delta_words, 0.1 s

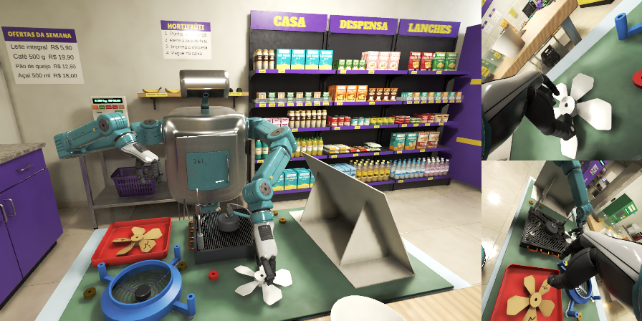R -305 297 759, 0 100 0, 95 0 -31, 27, tips 15 18 125, 15 76 126, 6 44 74. L 58 480 540, 0 100 0, -24 0 97, 30, tips 16 -16 107, 16 -78 107, 6 -43 74. Base. Camera 1291, 0 28 96, 100 1 0

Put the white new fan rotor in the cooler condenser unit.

R right 0 close 1t500500500i500499500m500500500 L right 1 down 13 tipaway 0 open 1t500500500i500500500m500500499 B500500500
